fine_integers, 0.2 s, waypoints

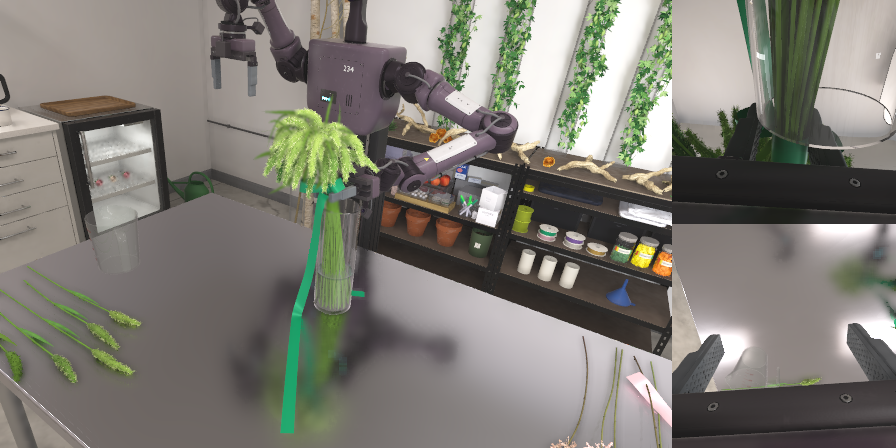R 503 -94 449, 0 0 -100, 0 100 0, 110. L 615 279 289, 98 -19 -1, 19 97 12, 36. Camera 1364 739 658, -78 -45 -45, -53 85 8
50314,-9408,44924,11,-31397,27,11000,61481,27886,28927,2447,15615,-604,3626

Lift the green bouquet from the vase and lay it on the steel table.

50325,-9404,44922,10,-31406,12,11000,61511,27910,28917,2353,15610,-675,45
